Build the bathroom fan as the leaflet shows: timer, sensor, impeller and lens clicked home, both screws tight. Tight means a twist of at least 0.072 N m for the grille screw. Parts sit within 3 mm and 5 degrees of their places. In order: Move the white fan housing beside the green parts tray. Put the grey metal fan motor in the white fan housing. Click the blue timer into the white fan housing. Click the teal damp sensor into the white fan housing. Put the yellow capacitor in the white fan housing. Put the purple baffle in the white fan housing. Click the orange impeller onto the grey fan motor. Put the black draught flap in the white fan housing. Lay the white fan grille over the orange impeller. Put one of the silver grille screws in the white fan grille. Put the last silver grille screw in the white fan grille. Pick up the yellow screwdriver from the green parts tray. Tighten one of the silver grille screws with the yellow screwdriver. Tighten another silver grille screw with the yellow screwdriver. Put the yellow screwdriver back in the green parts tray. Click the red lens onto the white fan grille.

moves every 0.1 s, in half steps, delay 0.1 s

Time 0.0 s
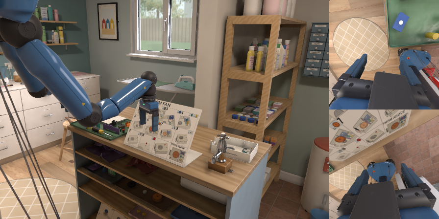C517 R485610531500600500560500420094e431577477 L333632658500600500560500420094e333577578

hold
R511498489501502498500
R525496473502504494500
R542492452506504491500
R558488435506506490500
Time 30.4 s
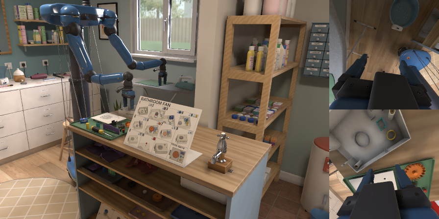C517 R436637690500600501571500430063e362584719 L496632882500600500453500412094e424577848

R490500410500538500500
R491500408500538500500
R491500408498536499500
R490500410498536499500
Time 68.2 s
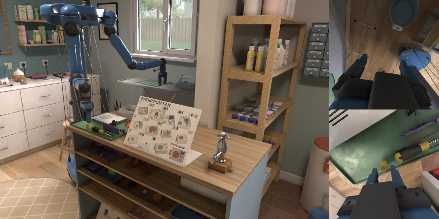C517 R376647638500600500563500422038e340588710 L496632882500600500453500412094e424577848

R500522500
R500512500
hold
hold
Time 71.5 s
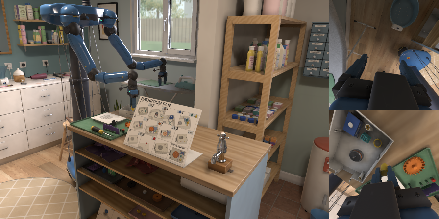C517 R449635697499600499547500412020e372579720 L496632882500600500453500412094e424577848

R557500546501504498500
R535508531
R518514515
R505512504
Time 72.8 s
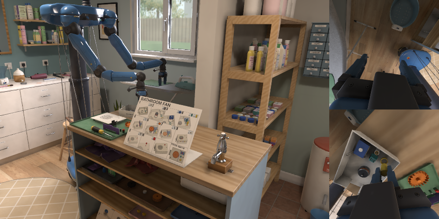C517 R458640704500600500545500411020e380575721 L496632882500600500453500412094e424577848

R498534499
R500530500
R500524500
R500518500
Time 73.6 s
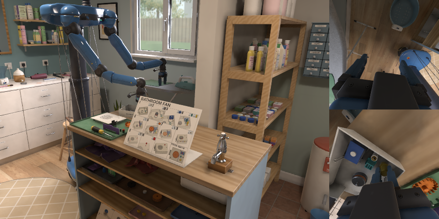C517 R458651704500600500545500411020e382573721 L496632882500600500453500412094e424577848

hold
hold
R498506499502500501510
R498506499500500500508
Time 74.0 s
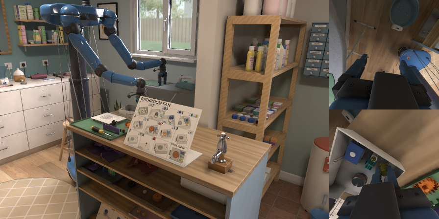C517 R458651704500600500545500411020e382573720 L496632882500600500453500412094e424577848

hold
hold
R500496500
R499476502
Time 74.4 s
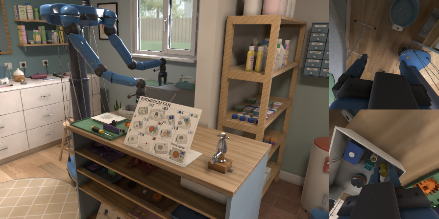C517 R458652704500600500545500411028e382573721 L496632882500600500453500412094e424577848

R498456499
R494436489500504500500
R487426473502510501496
R472452446502522501500
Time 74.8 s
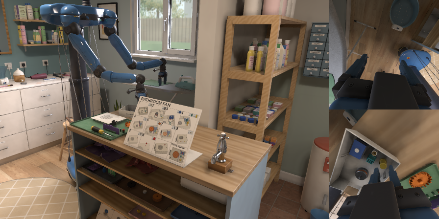C517 R457639701500600500542500409024e379575720 L496632882500600500453500412094e424577848

R459482424500532500500
R455498413499536502500
R453500411499536502500
R455498413500534500500
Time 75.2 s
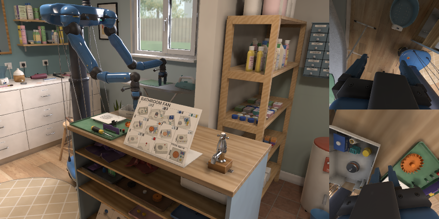C517 R447637683500600500517500401024e373578714 L496632882500600500453500412094e424577848

R454498415500534500500
R454498415499536502500
R455498413499536502500
R455498413500534500500
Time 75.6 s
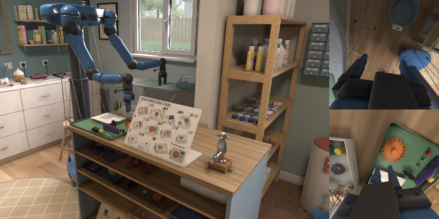C517 R437636665500600501490501401024e369578707 L496632882500600500453500412094e424577848

R455498413500534500500
R455498413498536499500
R455496413498536499500
R454498415499534502500
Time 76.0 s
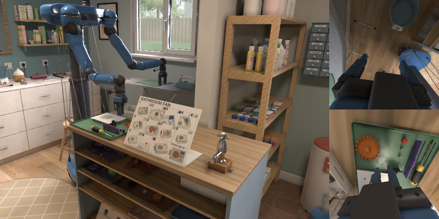C517 R427636645501600501463501407024e367576699 L496632882500600500453500412094e424577848

R458496417499534502500
R462498427500530500500
R468502440500524500500
R480510462498514499500
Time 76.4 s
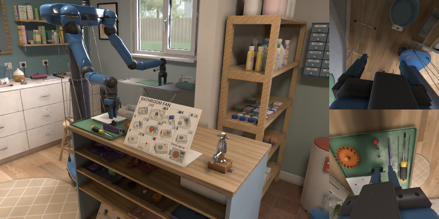C517 R418636629500600501443501418024e366571689 L496632882500600500453500412094e424577848

R491518484498506499500
R497516497
R500506500499502502500
R500502500
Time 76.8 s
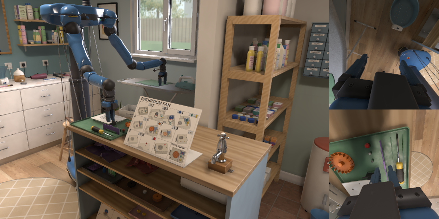C517 R417639627500600500441500420024e366570688 L496632882500600500453500412094e424577848

hold
hold
hold
R498520499
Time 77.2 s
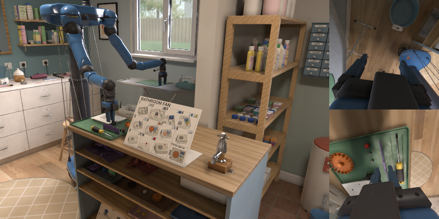C517 R417639627500600500441500420024e366570688 L496632882500600500453500412094e424577848

R499540497
R501542498
R501532498
R500516500
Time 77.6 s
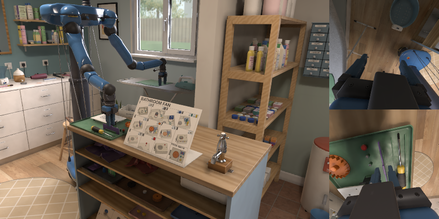C517 R417648627499600500441500420024e368568686 L496632882500600500453500412094e424577848

hold
hold
R500500500499500497476
hold
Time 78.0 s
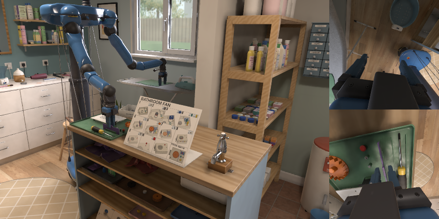C517 R417648627500600500441500420024e368568686 L496632882500600500453500412094e424577848

R498500499500500500500
hold
hold
hold
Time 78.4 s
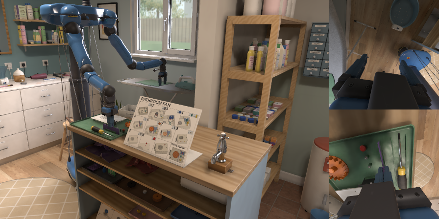C517 R417648627500600500441500420005e368569686 L496632882500600500453500412094e424577848

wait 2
R500478500
R501452503
R505430510500504500500
R508422524502508501500
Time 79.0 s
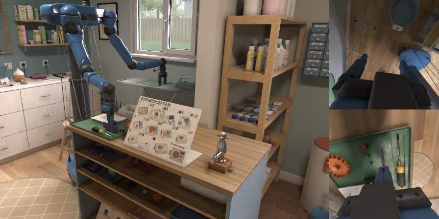C517 R417641627500600500440500420005e366571689 L496632881500600500453500412094e424577848

R518444552502520501500
R529478580502532501500
R534496593500536500500
R534500593500536500500
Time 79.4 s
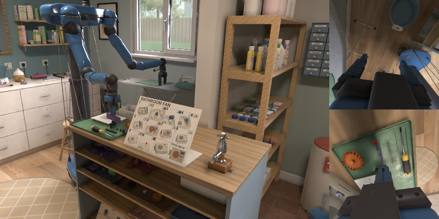C517 R422632640500600500427500432005e365576698 L496632882500600500453500411094e424577848

R534500593502536501500
R535500591502536501500
R533500590500536500500
R533500590501536498500
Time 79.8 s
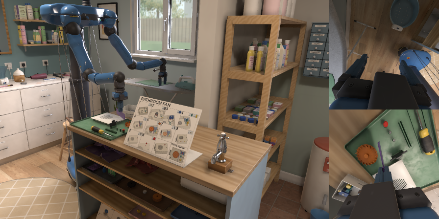C517 R430632660500600500411500454005e365580708 L496632882500600500453500412094e424577848

R533500590503534499500
R533500590502534501500
R533498590500536500500
R535498591500536500500
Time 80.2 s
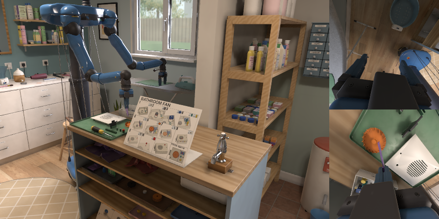C517 R437632680500600500402500480005e366582716 L496632882500600500453500412094e424577848

R533500590500536500500
R533500590501536498500
R533500590503536499500
R532498588503536499500
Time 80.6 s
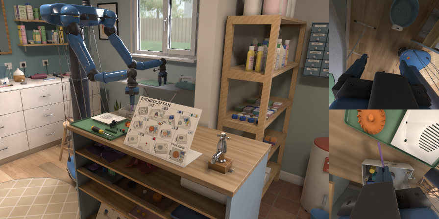C517 R445632700500600500400500507005e369581722 L496632882500600500453500412094e424577848

R530498576500532500500
R525500563500524500500
R514508542500516500500
R507514520501508498500
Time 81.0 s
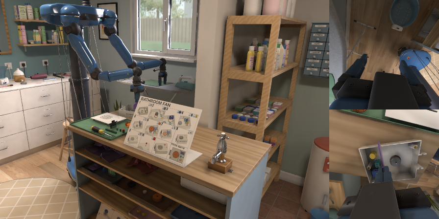C517 R451632716500600500404500529005e372580727 L496632882500600500453500412094e424577848

R503512508
R499508502
R498504499
hold
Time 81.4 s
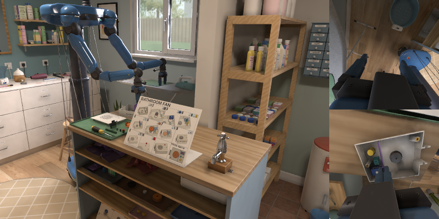C517 R452634718500600500405500531005e372580727 L496632882500600500453500412094e424577848

hold
R500500500497502501500
R501500498494502504500
R503498499492500503500
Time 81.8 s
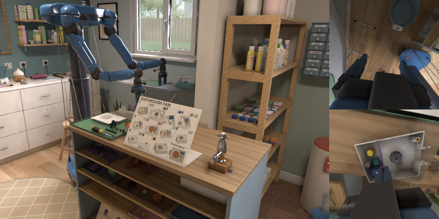C517 R452635718500600499405500531005e373580727 L496632882500600500453500412094e424577848

R502500501493500502500
R499506502495500502500
R500510500495500502500
R501508503
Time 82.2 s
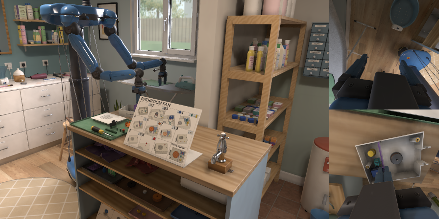C517 R452635718498600494405500531005e374579728 L496632882500600500453500412094e424577848

R500506504501500498500
R499506502508500497500
R497510497515500495500
R497516497
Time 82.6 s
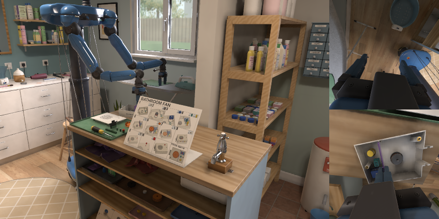C517 R452637718499600497405500531005e373580727 L496632882500600500453500412094e424577848

R499516497
R500510500
hold
hold
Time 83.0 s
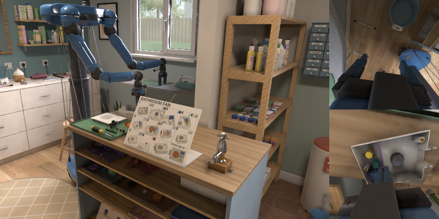C517 R452640718500600500405500531005e373580727 L496632882500600500453500412094e424577848

R500498500
hold
hold
R500512500
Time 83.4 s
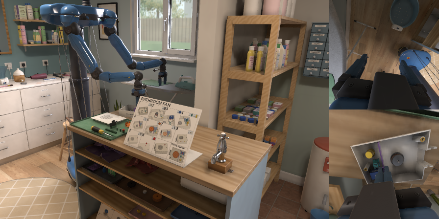C517 R452640718500600500405500531005e373580727 L496632882500600500453500412094e424577848

R500526500
R500532500
R500530500
R498524499
